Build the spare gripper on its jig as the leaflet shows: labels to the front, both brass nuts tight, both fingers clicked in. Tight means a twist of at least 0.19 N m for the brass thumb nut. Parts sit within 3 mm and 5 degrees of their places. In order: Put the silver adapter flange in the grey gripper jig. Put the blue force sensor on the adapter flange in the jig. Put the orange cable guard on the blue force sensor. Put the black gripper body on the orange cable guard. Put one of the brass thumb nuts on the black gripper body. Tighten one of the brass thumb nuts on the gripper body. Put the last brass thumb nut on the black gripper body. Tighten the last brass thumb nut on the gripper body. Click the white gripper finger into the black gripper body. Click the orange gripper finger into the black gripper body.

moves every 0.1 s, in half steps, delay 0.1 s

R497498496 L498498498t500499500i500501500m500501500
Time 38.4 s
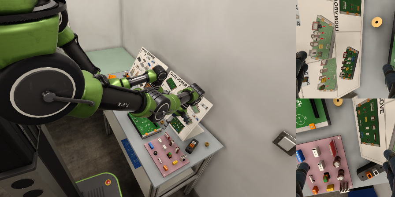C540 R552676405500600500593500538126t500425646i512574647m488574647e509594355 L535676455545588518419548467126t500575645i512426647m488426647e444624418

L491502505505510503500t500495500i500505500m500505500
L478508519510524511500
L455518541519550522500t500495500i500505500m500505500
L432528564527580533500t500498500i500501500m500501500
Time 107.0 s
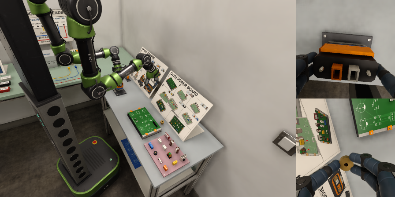C540 R517665479500600500406500466015t500483645i512515646m488514646e437625415 L450686524498600500549501413094t500556646i512444647m488444647e367624497

L498500498t500502500i500498500m500498500
Rt500508497i500495499 Lt500503500i500497500m500497500
Lt500504500i500496500m500496500
Lt500507500i500494500m500494500
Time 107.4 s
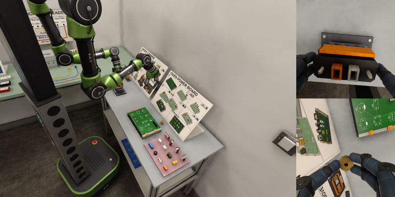C540 R517665478500600500406500466015t500483645i512515646m488515646e437625415 L450687524498600501549501413100t500559645i512441647m488441647e367624497

hold
Li500497500
Lt500501500
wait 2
R483500510500496500500 L500484498
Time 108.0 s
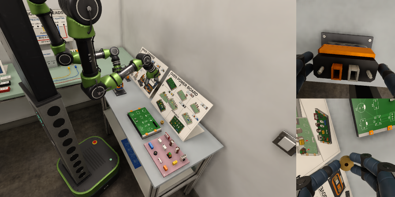C540 R517665478500600500406500466015t500483645i512515646m488515646e437625415 L450687524498600501549501413112t500565645i512436647m488436647e367624497

R465500525500490500500 L498464500
R434502548498482500500 L492434503500498498500
R409504568498476500500 L481414509500494498500t500496500i500504500m500504500
R391506582498470502500 L451414527500484498500t500488500i500511500m500512500
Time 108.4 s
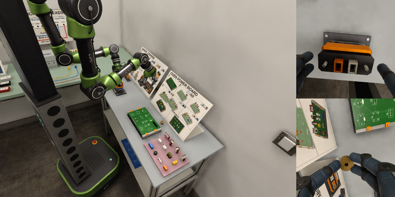C540 R511665483500600499408500460015t500483645i512515646m488515646e436625415 L450681524499600501549501413112t500565645i512436647m488436647e367625497

R383506589498468502500 L417430544500474500500t500488500i500511500
R381508590498466502500 L392452562500464500500t500488500i500511500m500512500
R380508592499466504500 L377470570500460500500t500488500i500511500m500512500
R380508592499466504500 L371480573500458500500t500488500i500511500m500512500
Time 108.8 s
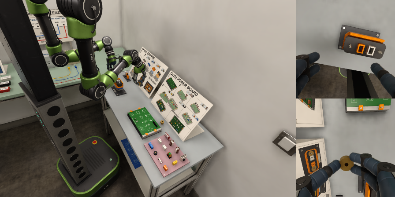C540 R492667497500600497417499444015t500483645i512515647m488515646e437625414 L437670531500600500561500421086t500552645i512448647m488449647e360625494

R380506592501468504500 L369486573500456500500t500488500i500511500m500512500
R379506590501466504500 L369488573502456502500t500488500i500512500m500512500
R380506592501466504500 L369488573502456502500t500488500i500512500m500512500
R379508590499466504500 L369486573502456502500t500488500i500512500m500512500
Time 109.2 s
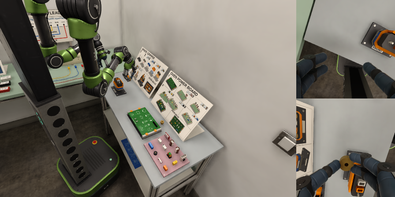C540 R473668512499600496429497430015t500483645i512515647m488515646e439625418 L416667544500600500579500438058t500538646i512461647m488463647e353625486

R381508590499468504500 L369486573500458502500t500488500i500512500m500512500
R389508585501470504500 L369486575500458502500t500488500i500512500m500512500
R402508575501472504500 L369488575500458502500t500488500i500513500m500512500
R427512555501480504500 L369488575500456502500t500495500i500507500m500505500
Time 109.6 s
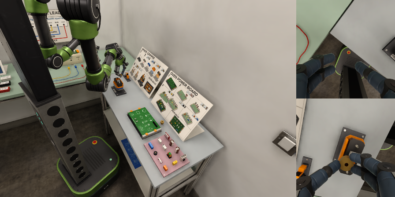C540 R454670526498600495442495418015t500483645i512515647m488515646e439624428 L395665556501600500591499458030t500523646i512475647m488477647e354624482

R450514535501486504500 L375488570500458502500t500495500i500506500m500506500
R474514516 L395490557502466502500t500497499i500502499m500502499
R489512506 L421492542502474502500t500494498i500504498m500505498
L453494525t500498499i500502499m500502499
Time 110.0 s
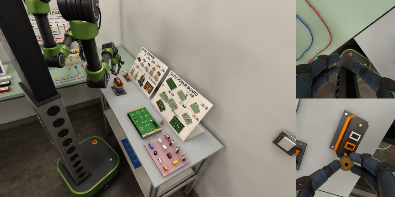C540 R446672532497600495449494414015t500483645i512515647m488515646e439624434 L376663566501600500598499479017t500517645i512482647m488483646e357625485

R500504498t500507498i500494497 L475496512500492502500t500496499i500504499m500503499
Lt500495498i500505499m500504499
Lt500494498i500505499m500505499
Lt500504501i500499501m500498501
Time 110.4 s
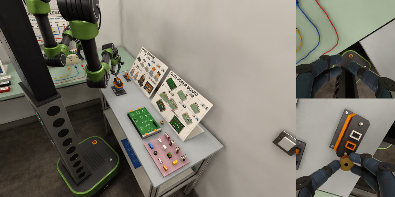C540 R446673533497600495449494414015t500483645i512515646m488515646e438624434 L372663569500600500599500484008t500512643i512486645m488487645e358625487

hold
Lt500506503
Li500498501m500498501
R501498496 L501498496
hold
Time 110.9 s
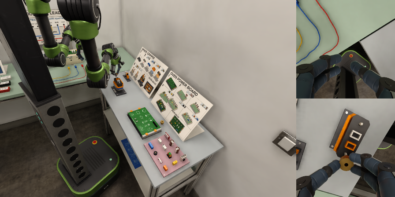C540 R446673532497600495449494414015t500483645i512515646m488515646e438624434 L372663569500600500599500484015t500517646i512484647m488484647e358625487

hold
R502500498
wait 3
R499500496502500500500
R499504494506500499500
R499506492
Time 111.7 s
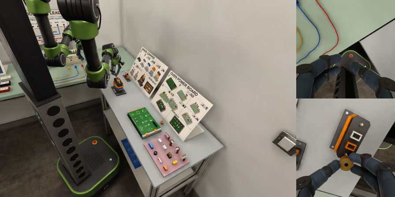C540 R446674532497600495449495414015t500483645i512515646m488515646e439624434 L372663569500600500599500484016t500517646i512484647m488484647e358625487

R499508494506500499500
R501510494
R501510496
R500508498
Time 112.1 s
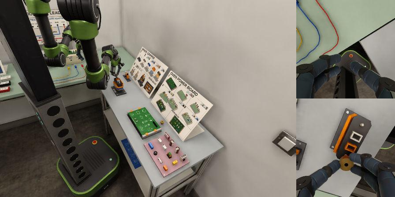C540 R446675532497600498449497414015t500483645i512515646m488515646e439624431 L372663569500600500599500484016t500517646i512484647m488484647e358625487

R500504498
hold
hold
R499504496
R499506496
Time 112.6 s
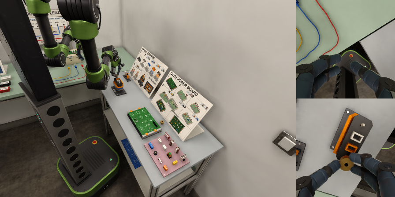C540 R446676532497600498449497414015t500483645i512515646m488515646e439624431 L372663569500600500599500484016t500517646i512484647m488484647e358625487

R499508496
R500508498500506500500
R500504498498532500500
R500500498496564501500
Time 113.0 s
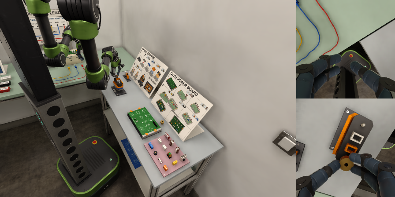C540 R446677532497600498449497414015t500483645i512515646m488515646e438624431 L372663569500600500599500484016t500517646i512484647m488484647e358625487

R501496496496590499500i500496499
R501496496498602498500
R501496496500604498500
R501496496500606500500
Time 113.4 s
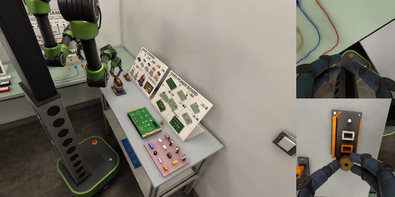C540 R446678532496600498419495442015t500483645i512514646m488515646e438623436 L372663569500600500599500484016t500517646i512484647m488484647e358625487

R501496496500606500500
R501496496500600500500t500506498i500496499m500495498
R501496496500572498500t500502500i500499500m500498500
Rt500499500i500501500m500501500
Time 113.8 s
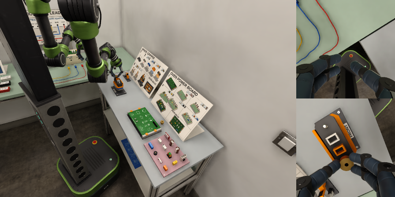C540 R446678532495600500400495497015t500483645i512515646m488515646e437621444 L372663569500600500599500484016t500517646i512484647m488484647e358625487

R501498496500516500500t500497500i500502500m500502500
Rt500496499i500503499m500503499
Rt500495500i500504500m500503500
R500498498t500493500i500509500m500508500 L502498498
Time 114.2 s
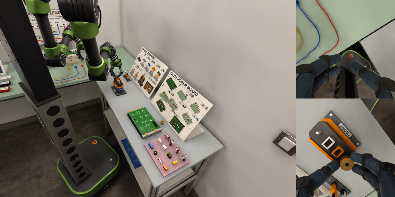C540 R446678531496600501401496515020t500481645i512517646m488518647e437620447 L372663569500600500599500484016t500517646i512484647m488484647e358625487

Rm500508500
Rm500505500
Ri500502500
R500498500
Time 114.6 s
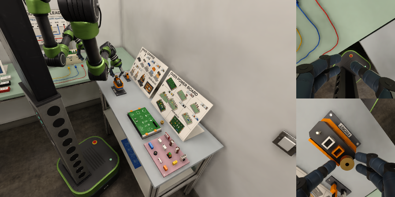C540 R446677531496600501401496515034t500474645i512525646m488525647e437620447 L372663569500600500599500484016t500517646i512484647m488484647e358625487

R498492516
R494488529500500502500
R487490520500498502500
R477496497500494502500
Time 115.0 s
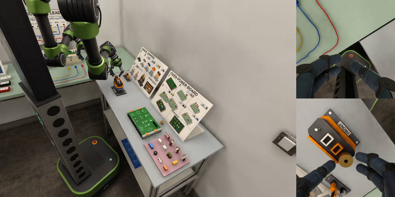C540 R446677534496600501401495515035t500474645i512525646m488526647e436619449 L372663569500600500599500484016t500517646i512484647m488484647e358625487

R465500467500492500500
R458500447500490500500
R452498444500490500500
R447498457500490502500
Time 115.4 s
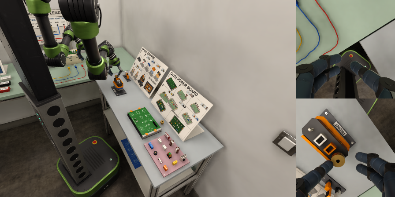C540 R442676532495600501401495511041t500468646i512525646m488526647e435620447 L372663569500600500599500484016t500517646i512484647m488484647e358625487

R458498490500490502500t500509499
R479498521500490500500t500507499
R506498546498492500500t500502500
R528498557500492500500t500499500
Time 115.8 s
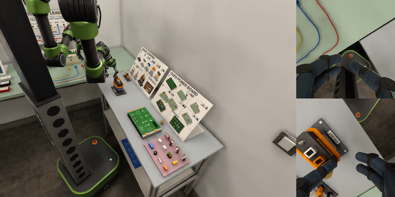C540 R435676528495600501400495506034t500474645i512525646m488526647e434621444 L372663568500600500599500484016t500517646i512484647m488484647e358625487

R541500549500492500500t500497501
R547502532500490500500 L501498496
R538506499500490500500t500492502
R522504471502490500500t500495501
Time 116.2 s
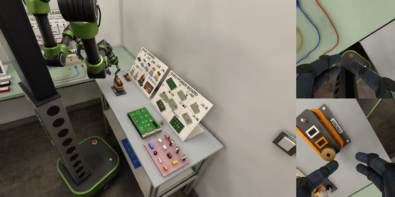C540 R440676536495600499400495501032t500477645i512525646m488526647e435619451 L372663569500600500599500484016t500517646i512484647m488484647e358625487

R496502444502490500500t500499500
R476498433502490500500
R463498437500490500500t500502500
R457500452498492502500t500507499
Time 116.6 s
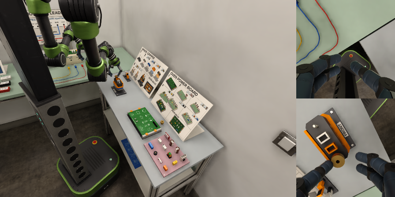C540 R442676531495600500400495495041t500467646i512525646m488526647e436621444 L372663569500600500599500484016t500517646i512484647m488484647e358625487

R462498485500492502500t500509499
R477496520500492500500t500507499
R499496547500490500500t500501500
R517498560500490500500
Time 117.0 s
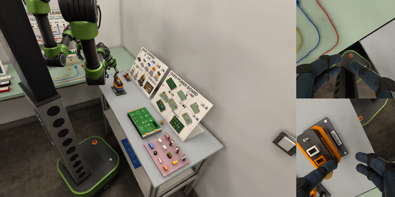C540 R436676526495600500401495491034t500475645i512525646m488526647e435622440 L372663569500600500599500484016t500517646i512484647m488484647e358625487

R532500554500490500500
R540502539500490500500t500494501
R537504507500490500500t500492502
R525504474500490500500
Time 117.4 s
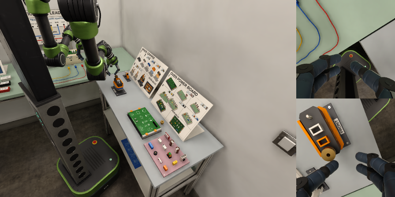C540 R439676535495600499401495485032t500477645i512525646m488526647e435620447 L372663569500600500599500484016t500517646i512484647m488484647e358625487

R506502445502492500500t500499500
R488500429502492500500t500501500
R472500431500492500500
R464500445498490500500t500507499
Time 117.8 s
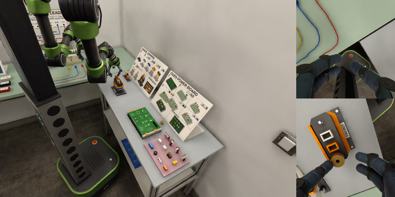C540 R442676531496600500402496480041t500468646i512525646m488526647e436622441 L372663569500600500599500484016t500517646i512484647m488484647e358625487

R465500479498490502500t500509498
R474496514500490502500
R492496546500492502500t500501500
R507498562500492500500t500499501
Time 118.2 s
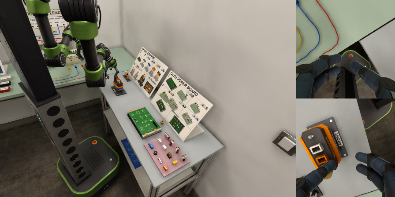C540 R437676525495600499403495475034t500475645i512525646m488526647e436623436 L372663568500600500599500484016t500517646i512484647m488484647e358625487

R523500559500490500500
R533502544500490500500t500494501
R536504511500490500500t500491502
R527504480502490500500t500495501
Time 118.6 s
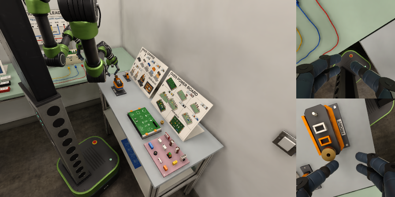C540 R439676534495600498405495470032t500477645i512525646m488526647e435621444 L372663569500600500599500484016t500517646i512484647m488484647e358625487

R513502448502490500500t500499500
R498500430502492500500t500501500
R484498428500492500500
R471500439498492500500t500507499
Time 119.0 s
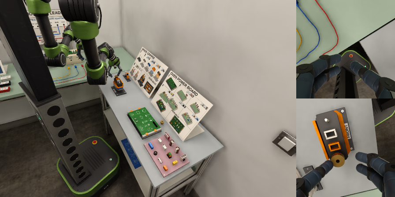C540 R442676530495600499407495465041t500468646i512525646m488526647e436623438 L372663569500600500599500484016t500517646i512484647m488484647e358625487

R466500473498490500500t500509499
R471498510500490500500
R484496543500490500500t500501500
R499498563500490500500t500499500
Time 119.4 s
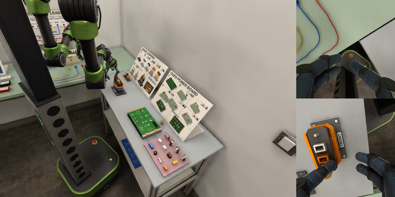C540 R438676524496600498408495460034t500475645i512525646m488526647e436624433 L372663568500600500599500484016t500517646i512484647m488484647e358625487

R513500563500492502500
R523502551500492502500t500494501
R523504531500494500500t500491502
Rt500495501
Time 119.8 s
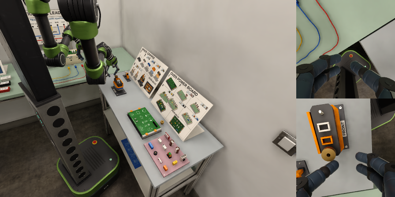C540 R438676533495600498411495455032t500477645i512525646m488526647e435622441 L372663569500600500599500484016t500517646i512484647m488484647e358625487

R507498503t500499500
Rt500501500
hold
hold
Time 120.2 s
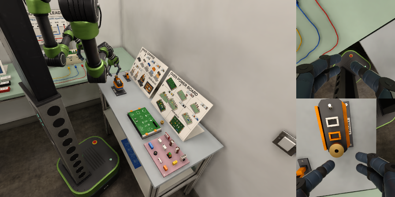C540 R440676535496600497411495454036t500472646i512525646m488526647e436621443 L372663569500600500599500484016t500517646i512484647m488484647e358625487

R508500483500498500500
R515502465500494500500
R516502441500492500500
R508500428502490500500
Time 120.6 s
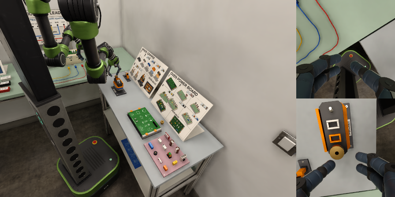C540 R441677534496600497412495453035t500473646i512525646m488526647e436622441 L372663569500600500599500484016t500517646i512484647m488484647e358625487

R495500424500490500500
R482502434498490500500t500506499
R471502466498492502500t500507499
R471498506498492502500
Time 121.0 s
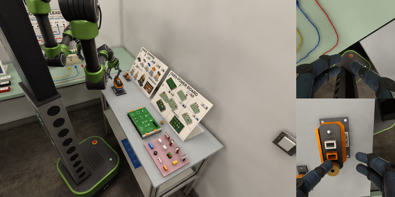C540 R442676523496600498415496448038t500471646i512525646m488526647e437624430 L372663569500600500599500484016t500517646i512484647m488484647e358625487

R478496542500492500500t500501500
R489498562500490500500t500499500
R501500564500490500500
R516502552500490500500t500495501
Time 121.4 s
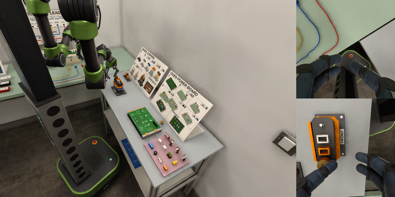C540 R437676527496600497417495444030t500478644i512525646m488526647e436624433 L372663569500600500599500484016t500517646i512484647m488484647e358625487

R527504522500490500500t500491502
R533504487500490500500t500494501
R528502454502490500500t500499500
R518500431502490500500t500501500
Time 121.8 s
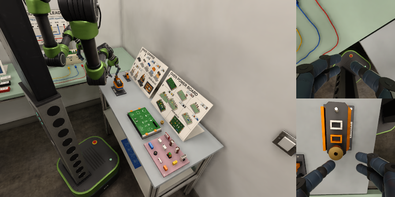C540 R441677533496600496420495440036t500472645i512525646m488526647e437623438 L372663569500600500599500484016t500517646i512484647m488484647e358625487

R506498426500492500500
R490500433498492500500t500506500
R477502463498492502500t500507499
R470498500500490502500
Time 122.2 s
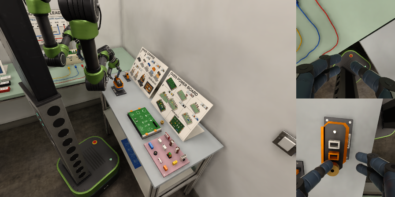C540 R443676523497600497424496436038t500471646i512525646m488526647e438625427 L372663569500600500599500484016t500517646i512484647m488484647e358625487

R473498536500490500500t500501500
R478498560500490500500t500499500
R491500564500492500500
R506502554500492500500
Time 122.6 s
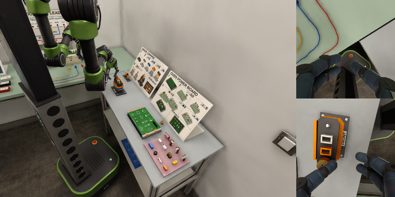C540 R439676524497600497427495432032t500477645i512525646m488526647e437624430 L372663569500600500599500484016t500517646i512484647m488484647e358625487

R524504527500490500500t500492502
R534504495500490500500
R535502459500490500500t500499500
R529498433502490500500
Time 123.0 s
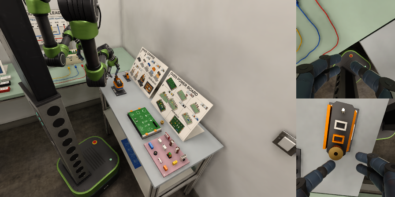C540 R440677532497600496431495428036t500473645i512525646m488526647e437623435 L372663569500600500599500484016t500517646i512484647m488484647e358625487

R516498425500492500500t500502500
R502502429498492500500t500505500
R484504460498492500500t500506500
R471500496498490500500t500506499
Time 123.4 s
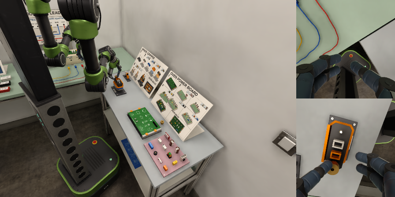C540 R444676523497600497435496425039t500470646i512525646m488526647e438625425 L372663569500600500599500484016t500517646i512484647m488484647e358625487

R466496533500490500500t500501500
R469498555500490500500
R480498561500492500500
R496502557500492502500t500494501
